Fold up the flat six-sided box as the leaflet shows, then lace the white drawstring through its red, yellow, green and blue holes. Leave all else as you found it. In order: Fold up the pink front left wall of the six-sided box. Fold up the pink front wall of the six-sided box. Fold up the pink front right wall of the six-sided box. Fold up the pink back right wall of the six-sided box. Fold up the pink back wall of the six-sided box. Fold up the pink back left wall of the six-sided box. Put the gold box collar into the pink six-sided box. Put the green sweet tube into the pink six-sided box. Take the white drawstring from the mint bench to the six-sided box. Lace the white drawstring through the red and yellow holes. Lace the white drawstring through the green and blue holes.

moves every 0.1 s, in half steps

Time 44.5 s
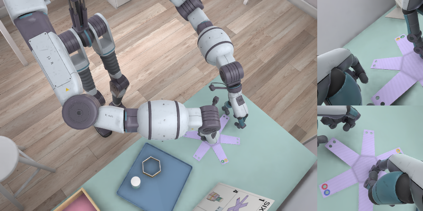C562 R560765360462584539573554457000t544596617i540635650m507550580e446697347 L604772378504600494447508584029t522476633i525408635m508445593e552723512

Ri503505498 Lt506500500
R500508502i503504499
L493492490496500498500t507500500
Ri503505498 L489476487490500495500
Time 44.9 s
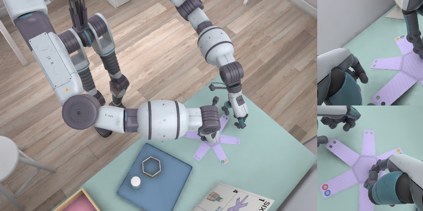C562 R560765359462584539573554457000t544596617i540636650m507550580e446697347 L604772377504600493447509585030t524477633i525408635m508445593e552723513

L487468485486498493500t504500500
L493470488482498497500t497500500
L493476490478498501500t496500500
L494480492478498503500t496500500
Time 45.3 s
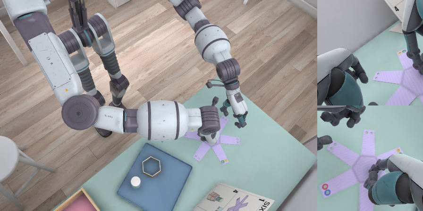C562 R560765359462583540573554457000t544596617i541636649m507550580e446697347 L601765374507598480447521582030t526476633i525408635m508445593e549725516

Ri501504498 L493480490478500503500
L489480487476504501500
L489480485474504502500
Ri501504499 L489482487474504504500
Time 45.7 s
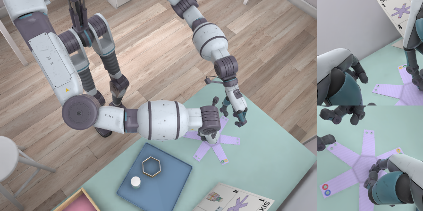C562 R560765359462583540573554457000t544596617i541636649m507550580e446697347 L599760371505593463448534578030t524476633i525408635m508445593e546727520

L485480481472506506500
L478478469469510510500
L474482462467512512500
L471488458469512514500
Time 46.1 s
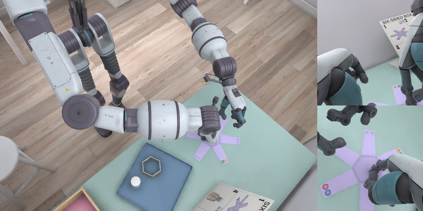C562 R560765360462583540573554457000t544596617i540637650m507550580e446697347 L594754364497583444450547573030t524476633i525408635m508445593e546727522

L469496458471514514500
L469500458471514514500
Ri501503498 L476504463475510512500e583416489
L484508473483506509500e593398482
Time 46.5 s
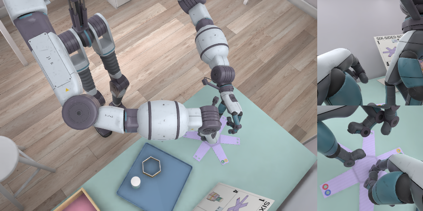C562 R560765360462583540573554457000t544596617i540636650m507550580e446697347 L586753355484569429452557567030t524476633i525408635m508445593e557716520

L497512490490502507500e585396481
Ri501503499 L500514496492502504500e563418478
Ri501503500 L496512492492504504500e540444474
L487520485494504502500e516480471
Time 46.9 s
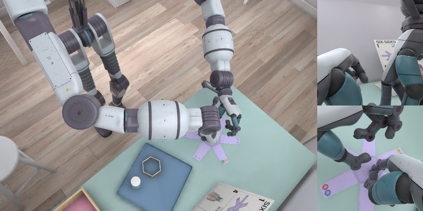C562 R560765360462583540573554457000t544596617i540636649m507550580e446697347 L585755352480563425451560563030t524476633i525408635m508445593e570700515

Ri501503499 L487526481e500502472
Ri501504498 L487530483500502502500e495510476
L493522486e495510482
L498516494e497506490
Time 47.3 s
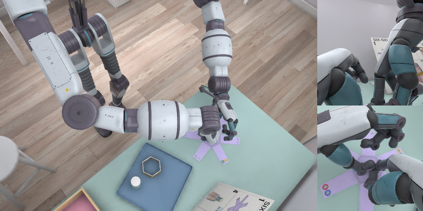C562 R560765359462583540573554457000t544596617i540636650m507550580e446697347 L583760349478561424451561563030t524476633i525408635m508445593e570701510

R498508502 Le498504498
Ri501503498
hold
Ri501503499
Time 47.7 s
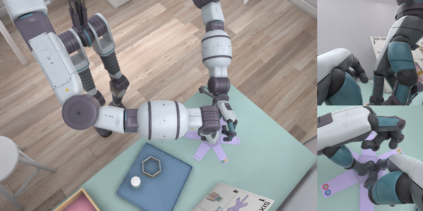C562 R560765360462583540573554457000t544596617i540637649m507550580e446697347 L583761349479562424451560563030t524476633i525408635m508445593e570702510

Ri501502500
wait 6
Ri500502499
hold
hold
L502500500
L506496504504496502500e497504510
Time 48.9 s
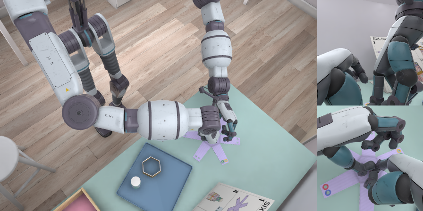C562 R560765360462583540573554457000t544596617i540636649m507550580e446697347 L583760349479562424451560563030t524476633i525408635m508445593e570702510

L508490508508494504500e493508520
L511486511510494503500e491512525
L509486512510496503500
L502480508508498504500
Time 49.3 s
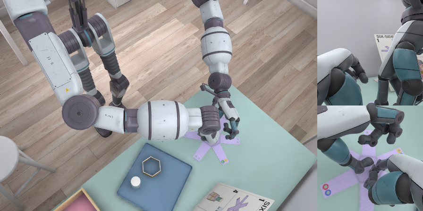C562 R560765360462583540573554457000t544596617i540637649m507550580e446697347 L584758351480566428447555565030t524476633i525408635m508445593e569703514

Ri501501499 L509480510508496504500e546424497
L515480513512492503500e552408493
Ri501501500 L515486515514492505500e546412491
Ri500501500 L513486517514494507500t500500501
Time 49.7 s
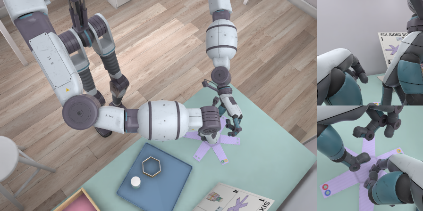C562 R560765359461583540573554458000t544596617i540636649m507550580e446697347 L586754354481571432443548566030t524476633i525408635m508445593e578687513

R498510502 L513484519516492507500
R498510502 L515486523523488509500e539392480
R498508502 L513490523523488509500t499501502i499498502e533398476
L509498521520492507500e525414476
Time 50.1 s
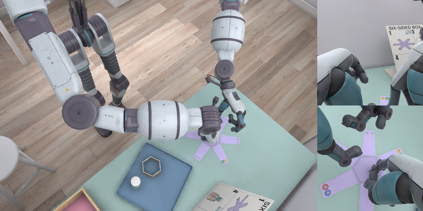C562 R560765360462583540573554457000t544596617i540636649m507550580e446697347 L589751359481578440435536567030t524477634i524407636m508445593e585667510

L503506516518494505500t500501501e520420467
Ri501501500 L501504512516494505500e519406449
L505502512514492505500t500501502i500499502e514386431
L507502514516492507500e507372413
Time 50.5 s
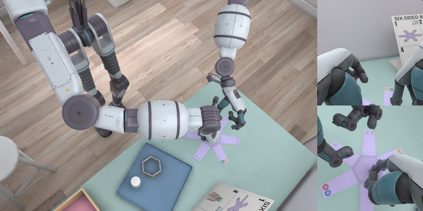C562 R560765360462583540573554457000t544596617i540636650m507550580e446697347 L589753363481583447430526566032t524478636i524405638m508445593e589650502

L509502517518492507500e498372406
L509506519518492505500e491386408
R498510502 L511502513512494503500t500501501i500500501e488422433
Le492460462
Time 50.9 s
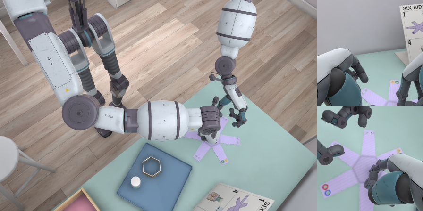C562 R560765359462583540573554457000t544596617i540636650m507550580e446697347 L591753367480587454426517564033t523479638i524405639m508445593e588629487

R498508502 Lt500501501
hold
L500500498
hold
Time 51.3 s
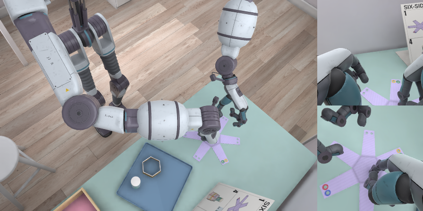C562 R560765359462584540573554457000t544596617i540636650m507550580e446697347 L591753367480587455425516564034t524479639i524405640m508445593e588627485

hold
L517494515496500504500
L538484540492500508500t500499499i500501499
Ri499502499 L560478563487500513500t500497499i500502500m500500499
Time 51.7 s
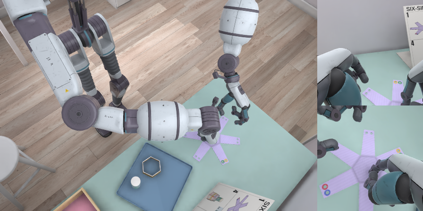C562 R560765359462583540573554458000t544596617i541636650m507550580e446697347 L594752371478586454425515564034t524479639i524405640m508445593e589629492

Ri499502499 L572472572483500515500t500499499i500500499m500501500
L568476570485500515500i500501500m500501500
L555478557487500513500t500496499i500504499m500500498
R498508500 L545482543489500511500t500492499i501509498m500501496
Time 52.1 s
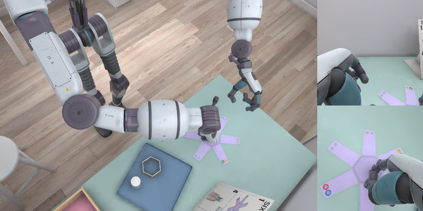C562 R560765360462583540573554457000t544596617i539636649m507550580e446697347 L607746384470578445424514563031t524477637i524407639m509446593e589641520

L540484540489500511500t500500498i500499498m500499500
L536488536490500509500t500502500i500497500m500500502
L532490534492500506500t500499499i500500499m500499500
L528488528492500506500t500501499i500499500m500500501
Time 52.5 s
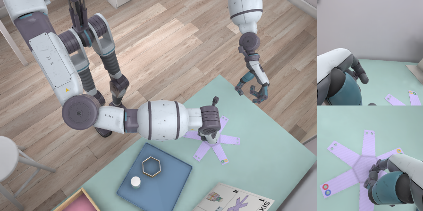C562 R560765360462583540573554458000t544596617i540636649m507550580e446697347 L615742391465573441423513562028t524475636i524408638m509446592e585654535

Ri500501500 L521494523494498504500t500498499i500503499m500500499
L511498509t501495499i501506498m500500496
L502500498498500502500t500501500i500499500m500500501
Lt501498497i501501497m500501500
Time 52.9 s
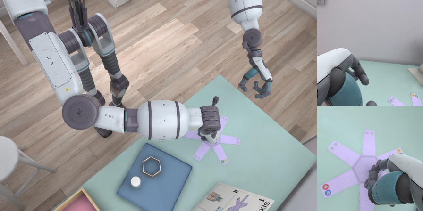C562 R560765360462583540573554457000t544596617i540636650m507550580e446697347 L618741394464571439422513562022t524472635i525413636m509446589e582659540

Lt500505498i499495499m500500503
Li500497499
hold
Ri501501499 Lt500501500m500500501e496510504
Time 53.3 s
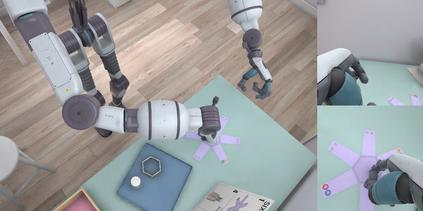C562 R560765360462583540573554458000t544596617i540636650m507550580e446697347 L617741394463570439422513562028t524476633i525408635m509446592e582660540

hold
Le494514506
R498508502
Le494518506
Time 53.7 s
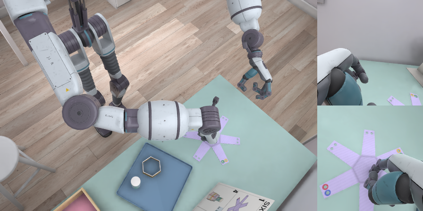C562 R560765359462583540573554458000t544596617i540636649m507550580e446697347 L617741394463570439422513562029t524476633i525408635m509446593e581662541

Le492520508
Le492522508
Le492520506
Ri500500501 Le490522507
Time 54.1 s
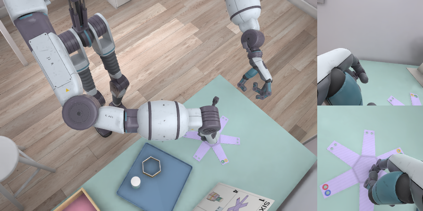C562 R560765360462583540573554457000t544596617i540636649m507550580e446697347 L617741394463571439422513562029t524476633i525408635m509446593e580667543

Le488524509
Le488528509
Le488530507
Ri500502499 Le488530507
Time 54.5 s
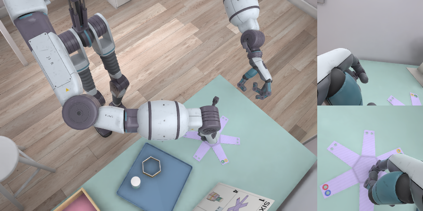C562 R560765360462583540573554457000t544596617i540636650m507550580e446697347 L617741394463570439422513562029t524476633i525408635m509446593e577672544

Le486530507
Le486532505
L496508494506502494500e490526497
L491518487513506487500e499512486
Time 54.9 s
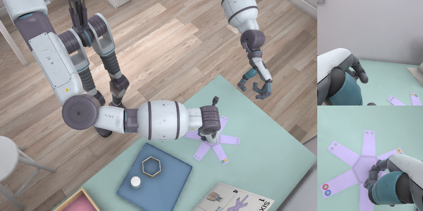C562 R560765360462583540573554457000t544596617i540636650m507550580e446697347 L617742394464572441423513562029t524476633i525408635m509446593e575678545

L487524479519510481500
L482532475525512476500
Ri501501499 L482532475527512474500
L485532477527512474500
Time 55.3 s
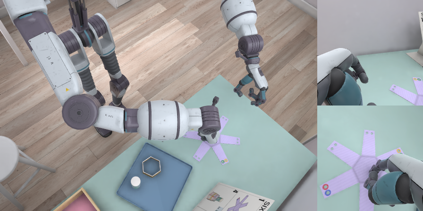C562 R560765360462583540573554458000t544596617i540636650m507550580e446697347 L614748390473586456431514571029t524476633i525408635m509446593e576680539

L484530475527512474500
L482532475526512472500
Ri500501500 L480534475526514472500
L482534475527514474500
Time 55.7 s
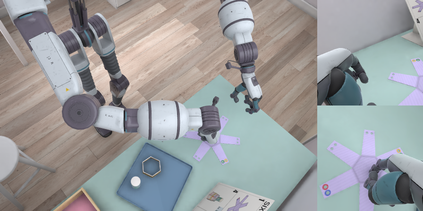C562 R560765360462583540573554457000t544596617i540636649m507550580e446697347 L611755386488596475440513579029t524476633i525408635m509446593e577683530

L483534477527512476500
L483534477525510476500
L485540481519508481500
L487548485
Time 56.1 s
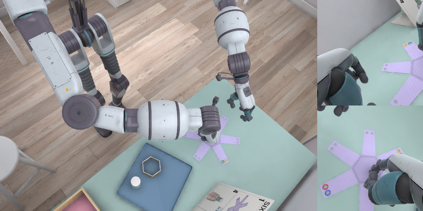C562 R560765360462583540573554457000t544596617i540636650m507550580e446697347 L608762382501600491448509585029t524476633i525408635m509446593e577687520

L487554487504502498500
L489554489e493522480
L494538492
hold
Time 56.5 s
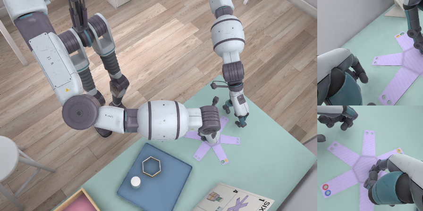C562 R560765360462584540573554457000t544596617i540636650m507550580e446697347 L605774380503600494449507586029t524476633i525408635m509446593e576692516

hold
hold
L500504500
hold
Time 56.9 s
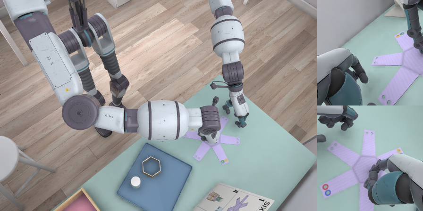C562 R560765360462583540573554457000t544596617i540636650m507550580e446697347 L606773380504600494449507586029t524476633i525408635m509446593e575692516

hold
L502502500
hold
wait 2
L500502498e490516503
